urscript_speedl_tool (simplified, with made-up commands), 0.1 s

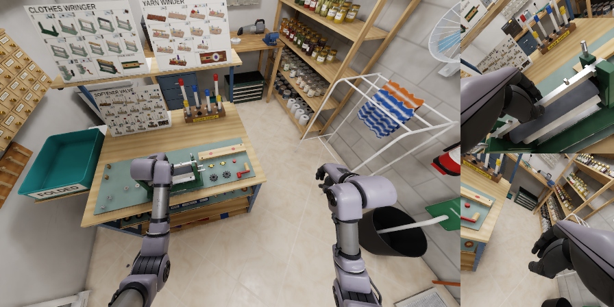R 357 560 257, 2 100 5, 14 -5 99, 16, tips 15 31 124, 22 63 125, 5 62 125, -11 40 66, -27 38 59. L -315 660 376, -2 100 5, 24 5 -97, 6, tips 15 -36 124, 21 -58 125, 5 -58 125, -12 -43 56, -28 -40 51. Base. Head 0 55. Camera 852, 0 82 57, 100 0 0

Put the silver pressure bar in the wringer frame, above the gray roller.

right: speedl(in_tool([0.000, 0.000, 0.000, 0.00, 0.00, 0.00]), a=5)
right: rq_move(213)
right: set_thumb([0.000, 0.000, 0.000])
right: set_index([0.000, 0.000, 0.000])
right: set_middle([0.000, 0.000, 0.000])
right: set_ring([0.000, 0.000, 0.000])
right: set_little([0.000, 0.000, 0.000])
left: speedl(in_tool([0.001, 0.003, 0.034, 0.00, 0.00, 0.00]), a=5)
left: rq_move(255)
left: set_thumb([0.000, 0.000, 0.000])
left: set_index([0.000, 0.000, 0.000])
left: set_middle([0.000, 0.000, 0.000])
left: set_ring([0.000, 0.000, 0.000])
left: set_little([0.000, 0.000, 0.000])
set_base([0.000, 0.000, 0.00])
set_head([0.00, 0.00])
